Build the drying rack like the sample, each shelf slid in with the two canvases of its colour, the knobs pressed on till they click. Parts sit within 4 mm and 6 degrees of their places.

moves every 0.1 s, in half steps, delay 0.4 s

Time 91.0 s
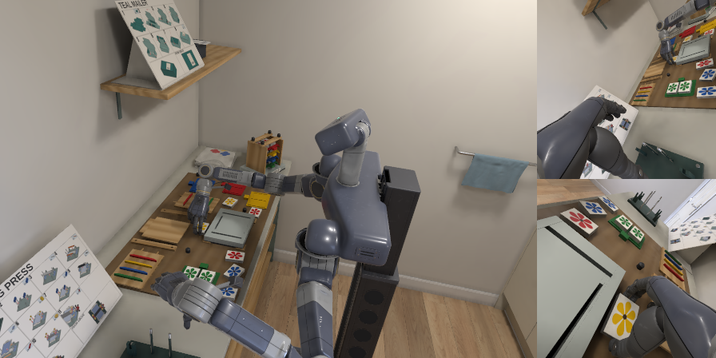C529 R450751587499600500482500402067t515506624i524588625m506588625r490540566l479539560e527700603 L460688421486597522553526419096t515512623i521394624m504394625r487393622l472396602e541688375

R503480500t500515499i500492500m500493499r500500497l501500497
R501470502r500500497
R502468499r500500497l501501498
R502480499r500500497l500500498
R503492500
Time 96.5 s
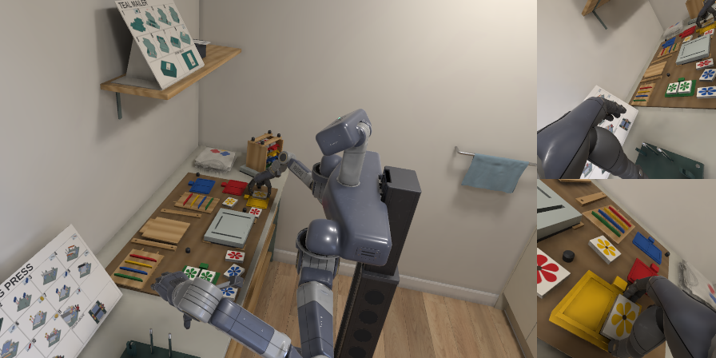C529 R512749662501600498401501517070t515504624i524589625m506588625r490542556l478542551e587714606 L460688422486597522553526419096t515512623i521394624m504394625r487393622l472396602e541688375

Rr500500503l501499504
Rr500499503l500499503
Rl501498505
Rr500499506
Rl501499504 Lr500502500
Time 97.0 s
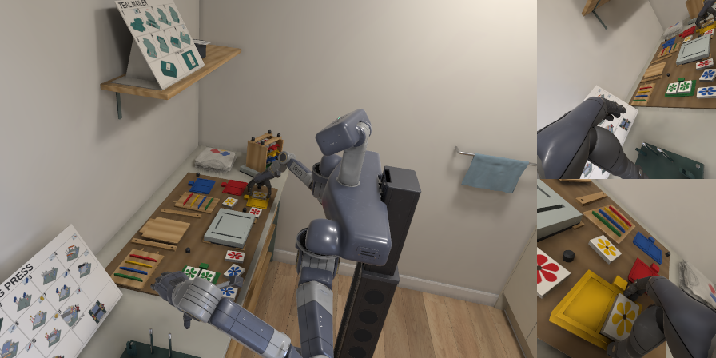C529 R512749662501600498401501517078t515501624i524593625m506593625r490542557l478542552e587714606 L460688422486597522553526419096t515512623i521394624m504394625r487393622l472396602e541688375

Rl500500502 Li501500500m501500500r500520501l501508504
Rr500500502l500500502 Li502500500r501551487l503537506
Li502500500m502500500r502561457l507561486
Lr502540448l506552460
Lr502514464l504525456
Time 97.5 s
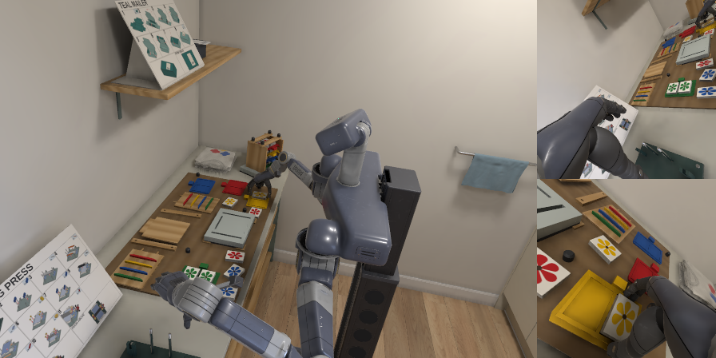C529 R512749662501600498401501517077t515501624i524593625m506593625r490540564l479539558e587714606 L460688422486597522553526419096t515512623i521394624m504394625r487394622l472396602e541688375

Lr501501487
hold
R502496499 L502502503t500496501i500507501m500504500r500499496l500499495
R500478497501498502500 L507510517497504500500t500488501i500515501m500512500r500500497
R500458493500494503500 L514522532497510500500i501514501m500512500
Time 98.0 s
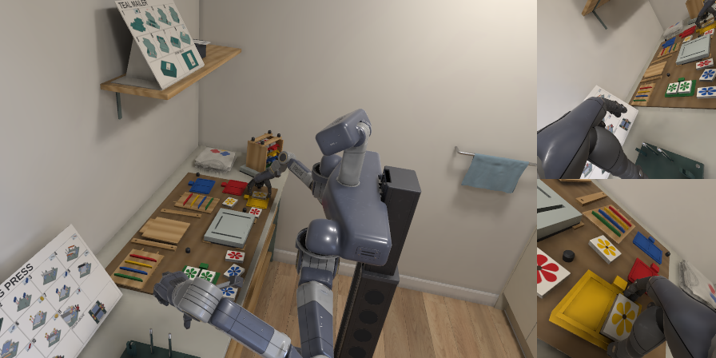C529 R512749662501600498401501517077t515501624i524593625m506593625r490540566l478539560e587714606 L460688422486597522553526419096t515512623i523394624m506394625r490460572l479462571e541688375

R496442474497482507500 L520536555494516499500t500487500i501511500m500512500
R489432451498468511500e509486509 L525546571493520500500t500493500i500504500m500510500e489520508
R489426437499460516500e507486507 L528552579492524499500t500494500i500504500m500505500e486518508
R487426431497456517500e500488507 L530554582493524497500t500498500i500499500m501500500e481520511
R485426429496454518500e494488512 L528556583493524497500t500489500i500504500m500503500r500500499l500500499e475522513
